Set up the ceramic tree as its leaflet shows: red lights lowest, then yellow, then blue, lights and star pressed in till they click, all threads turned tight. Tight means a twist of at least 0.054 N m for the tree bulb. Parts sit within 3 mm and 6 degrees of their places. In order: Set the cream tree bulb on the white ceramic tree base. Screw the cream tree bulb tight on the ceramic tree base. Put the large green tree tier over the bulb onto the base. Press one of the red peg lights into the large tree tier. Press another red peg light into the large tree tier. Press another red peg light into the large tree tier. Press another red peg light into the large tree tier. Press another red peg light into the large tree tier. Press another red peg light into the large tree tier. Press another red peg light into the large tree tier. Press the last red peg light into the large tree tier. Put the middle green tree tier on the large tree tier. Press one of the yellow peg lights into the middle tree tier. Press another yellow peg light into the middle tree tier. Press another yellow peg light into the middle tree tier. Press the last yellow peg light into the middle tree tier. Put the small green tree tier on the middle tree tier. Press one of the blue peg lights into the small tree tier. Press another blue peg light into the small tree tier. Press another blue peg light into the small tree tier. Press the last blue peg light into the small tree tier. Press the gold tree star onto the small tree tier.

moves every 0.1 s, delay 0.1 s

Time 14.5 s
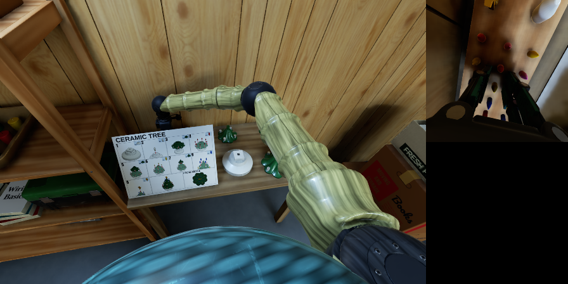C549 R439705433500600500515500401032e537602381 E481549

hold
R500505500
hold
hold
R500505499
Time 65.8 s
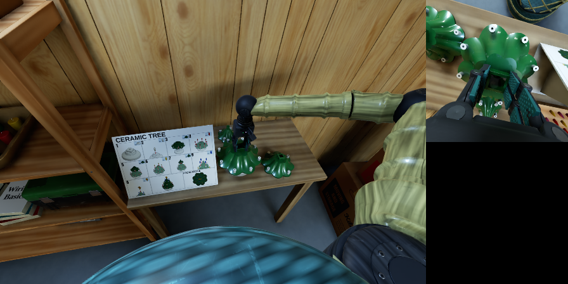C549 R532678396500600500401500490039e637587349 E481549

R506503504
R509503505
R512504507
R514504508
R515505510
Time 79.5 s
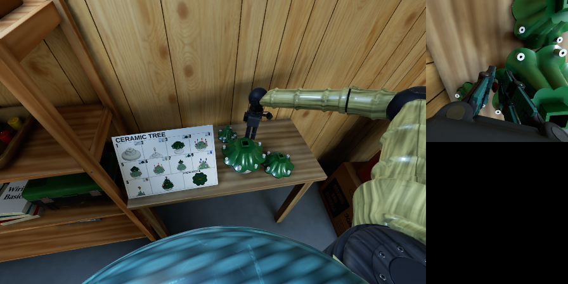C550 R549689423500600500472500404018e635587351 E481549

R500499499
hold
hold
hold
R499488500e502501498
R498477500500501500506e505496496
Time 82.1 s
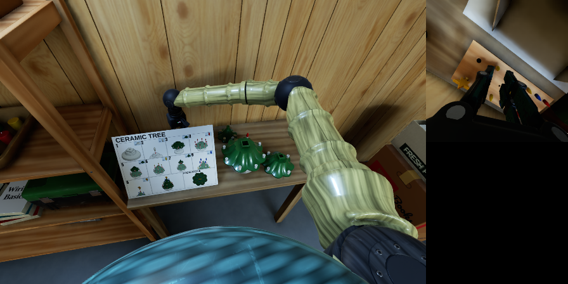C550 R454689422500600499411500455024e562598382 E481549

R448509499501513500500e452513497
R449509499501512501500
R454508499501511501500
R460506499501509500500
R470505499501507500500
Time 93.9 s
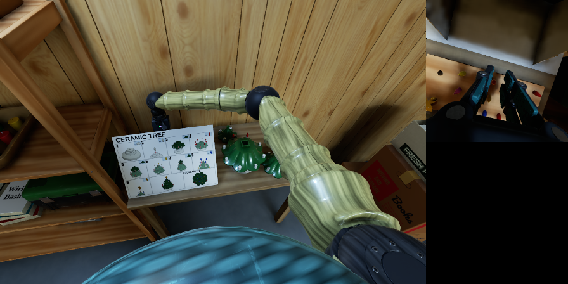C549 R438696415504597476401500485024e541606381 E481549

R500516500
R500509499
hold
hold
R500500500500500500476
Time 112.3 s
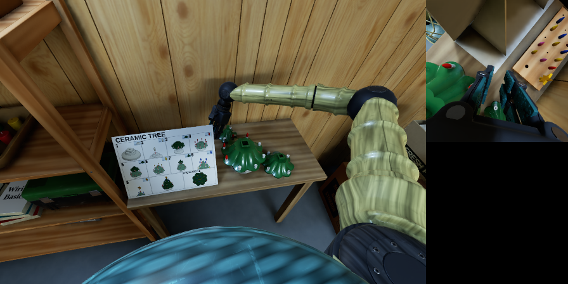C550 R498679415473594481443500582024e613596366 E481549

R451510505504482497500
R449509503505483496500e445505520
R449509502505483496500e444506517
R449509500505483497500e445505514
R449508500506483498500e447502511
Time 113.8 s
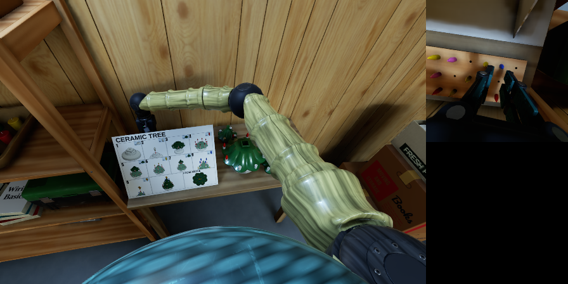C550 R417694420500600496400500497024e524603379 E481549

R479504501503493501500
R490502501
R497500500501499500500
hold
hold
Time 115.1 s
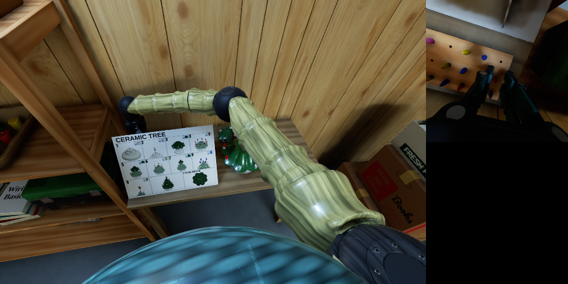C550 R407696420500600500401500484024e514604377 E481549

R499519499
R499521499
R499516500
R500508500
hold
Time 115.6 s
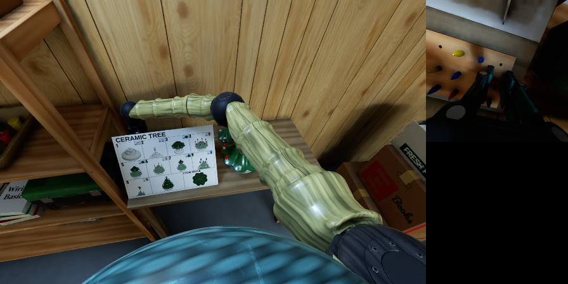C550 R407704420500600500401500484024e512608375 E481549

hold
R500500499500500500476
hold
hold
hold
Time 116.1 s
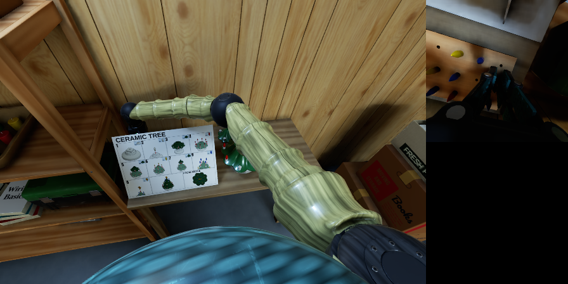C550 R407704420500600500401500484011e512608375 E481549

hold
hold
R500489500
R501477500
R509467501500497500500
R520465501500494500500
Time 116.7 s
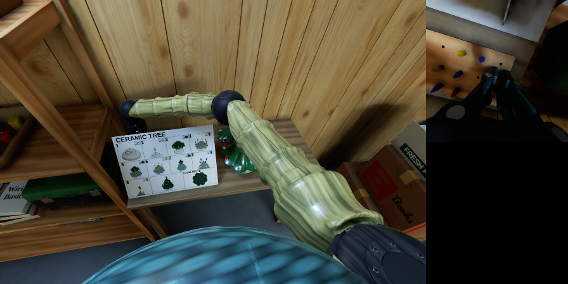C550 R407700420500600501401500485010e513605376 E481549

R535470502499491500500e541484513
R546479503499490500500
R551486503499489500500
R552489503499489500500
R553490503499489499500
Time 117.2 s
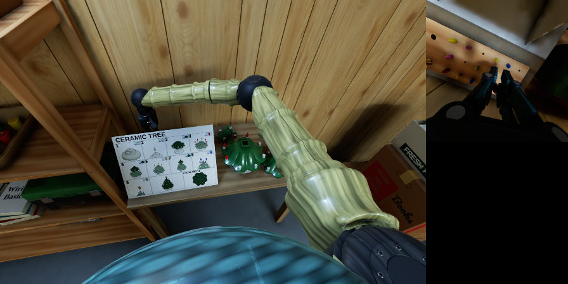C550 R426686421499600501405499469010e536596382 E481549

R552491503499490499500
R553491503499490499500
R553492503499489500500e550495497
R554492503499489500500e550494495
R554492502499489499500e548494493
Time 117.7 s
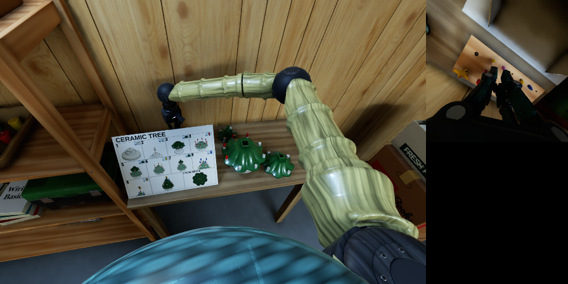C550 R455681422499600501413500450010e564591383 E481549

R552492502500489499500
R552492502500489500500
R552492501499489500500
R553492499499489499500
R552493495500490499500
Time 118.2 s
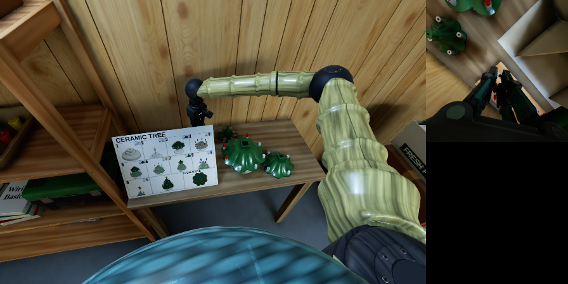C550 R484677423499600500426499433010e590586377 E481549

R550493489500490500500e547497480
R548494481499490500500
R546495475499490499500
R543494471500490499500
R540495467499490499500
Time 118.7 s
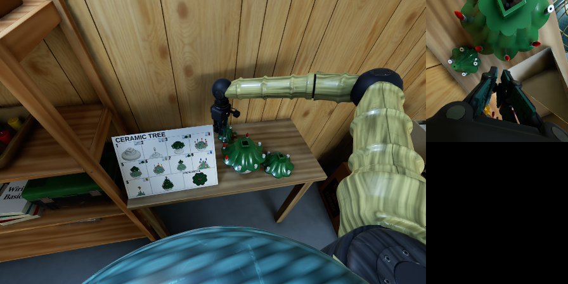C550 R511673415499600500440500420010e616583365 E481549

R536495463499490500500e539497472
R531498459499490500500e537502471
R526503454499489500500
R521506452499488500500
R516508456500489499500
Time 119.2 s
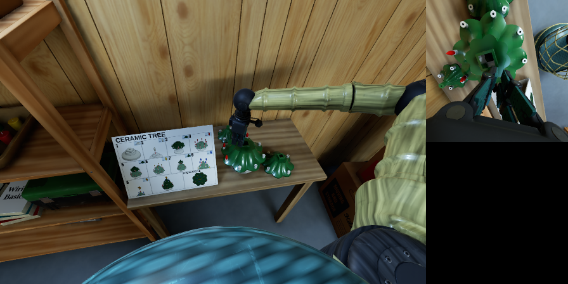C550 R530672394499600500457500410010e637582349 E481549

R514509461500491499500
R511509470499493500500
R507506480499496500500
R503503490499498500500
hold
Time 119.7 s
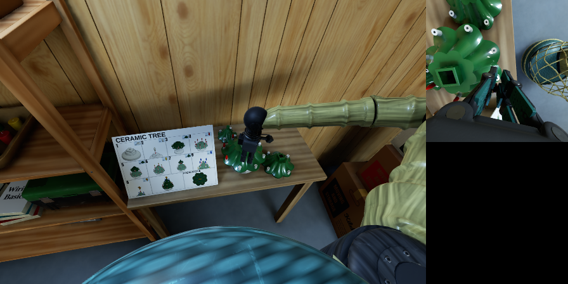C549 R537676375500600500471500404010e646583340 E481549

hold
hold
R496504500
R494508500501501499500
R494512500e495506506
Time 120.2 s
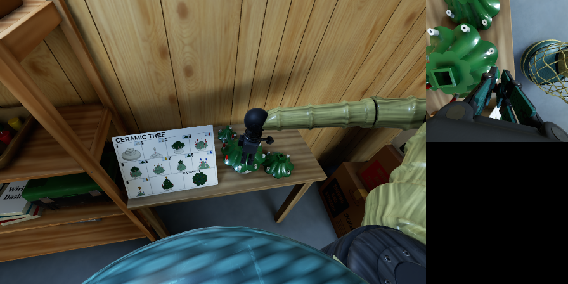C549 R537677374499600499472499404010e646583341 E481549

R495514500e495508505
R498513500
R499512499
R499510499
R499507499
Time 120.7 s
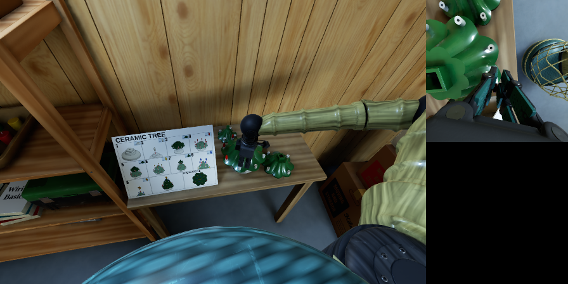C550 R535684374500600500471500404010e643586343 E481549

R499505499502500500500
R499505498504500499500
R499504497505500499500
R499505497505500498500
R499506497505499498500
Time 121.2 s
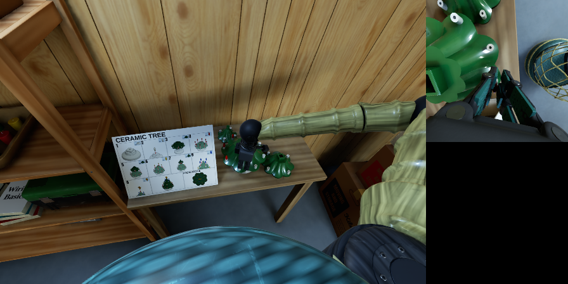C549 R535687374501600506471506404010e643587344 E481549

R499506498504499499500
R499507498
R500508499500500500500
R500508500500500499500
R500508500
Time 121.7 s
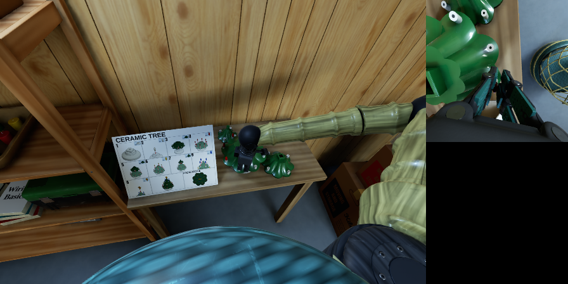C549 R535689374503599512472512405010e642588345 E481549

hold
hold
hold
R500501500497500500500
R500498501495500501500
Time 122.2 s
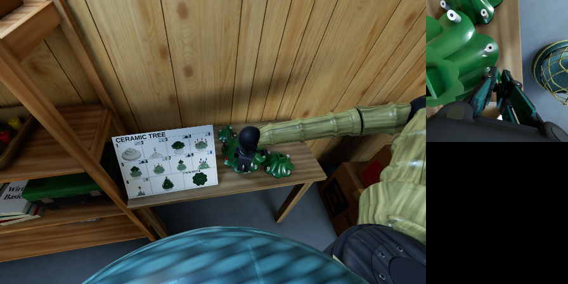C549 R535690374503599512472513405010e642588345 E481549

R500496501494500502500
R501496501494500502500
R501497501494500501500
R500498501496500501510
R500499501498500500507
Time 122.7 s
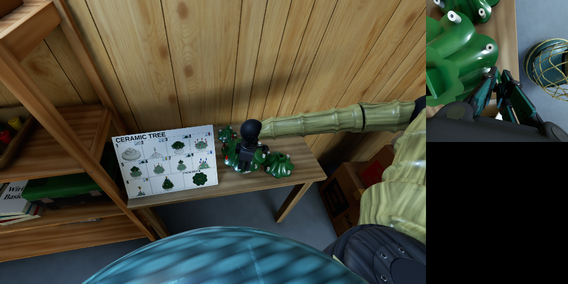C549 R535688374500600501472501404010e643587344 E481549

hold
hold
hold
hold
R499489499
R499477500500499500506
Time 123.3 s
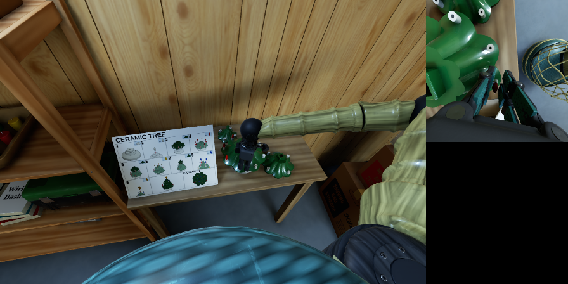C550 R535688375500600500472500404018e642586344 E481549

R496469504500495500500e502492498
R492468509500490499500e498492503
R486473517500486499500e490492511
R482480523499483499500
R479485527499482499500
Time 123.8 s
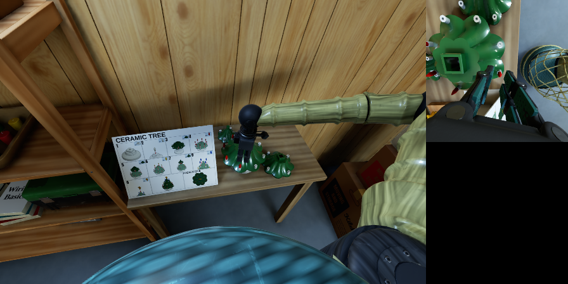C549 R532673379501600501485501401024e642582345 E481549

R477487529500482499500
R477489529501482499500
R477491529501483499500e474497521
R476492530500483499500e474499520
R476493530501482499500
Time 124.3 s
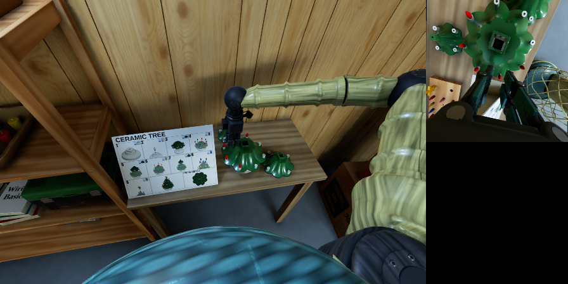C550 R520666395502600500519500402024e629578357 E481549

R475494530501482499500
R474494529501482499500
R474495529501482499500
R473496528502483499500
R472498527502483499500e471502515
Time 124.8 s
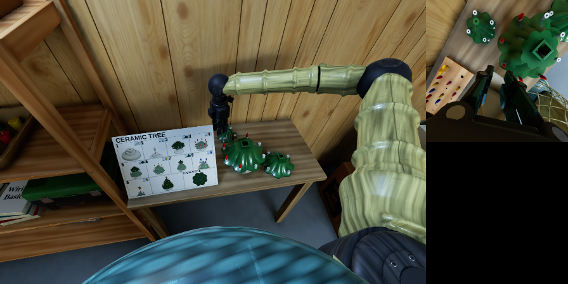C550 R507663411504600502551499414024e612576368 E481549

R470500525502482499500
R469504523502482499500
R469508521503483499500
R469511519503483499500
R470514517503482498500
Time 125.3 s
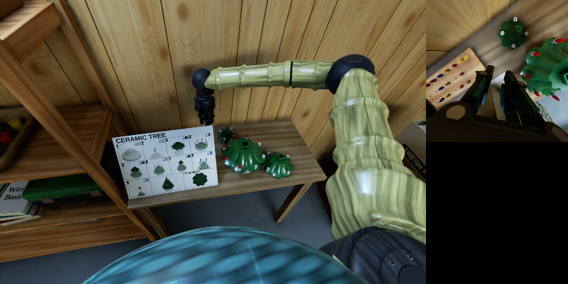C550 R491666425505600506577500436024e594578376 E481549

R470517515504482498500
R470518514504483499500
R471519513504483499500
R471520513504483500500e474515505
R471521512504482500500
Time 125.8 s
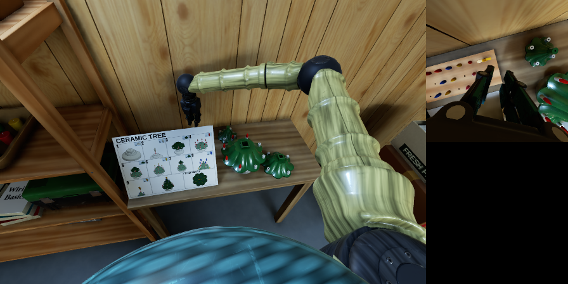C550 R474675434505599513594499465024e576582381 E481549

R472521513504482500500
R473522513505483500500
R474524512505483500500
R478524512504484501500
R482524511503486501500
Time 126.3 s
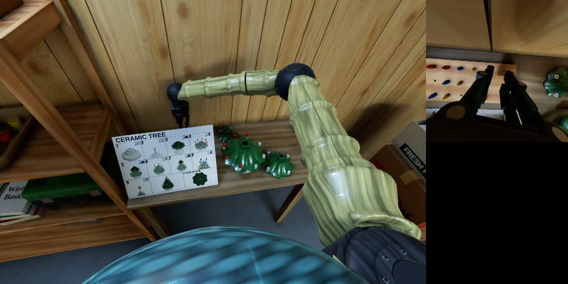C550 R459686442501598520600500498024e561588383 E481549

R488519508503489501500
R493513505503493501500
R497507502502496500500
hold
hold
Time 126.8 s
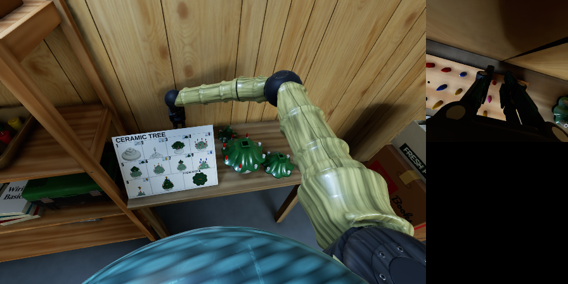C550 R453695446496597524599500516024e555594383 E481549

hold
R501509499500501501500
R502518498
R502521498500501500500
R500516500e496512499
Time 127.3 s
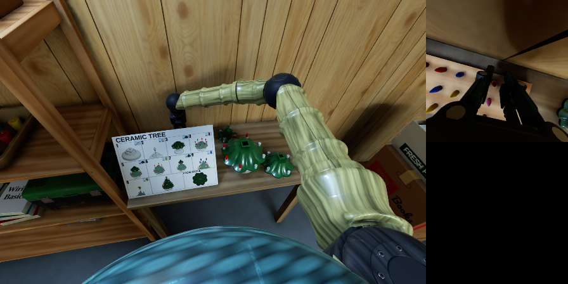C550 R454700445496597524599501515024e555596383 E481549

R500509499
hold
R500499500500500500500
R500500500500500500476
hold
